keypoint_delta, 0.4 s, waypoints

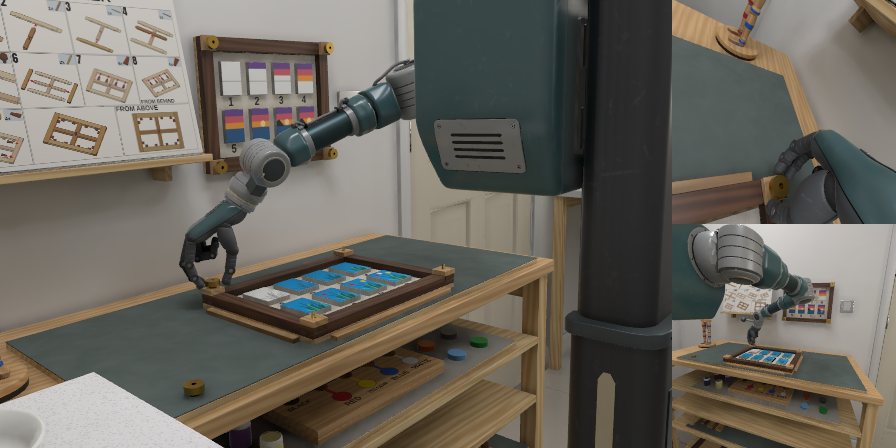R -226 293 1049, 1 100 1, -99 1 -15, 29, tips 15 25 125, 24 69 125, 6 68 125, -10 40 66, -22 40 58. Base. Camera 357, -1 19 98, 100 4 0

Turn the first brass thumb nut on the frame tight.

R499499502487501518512501480t500501500i500500500m500500500r500500500l500500501 B500500500
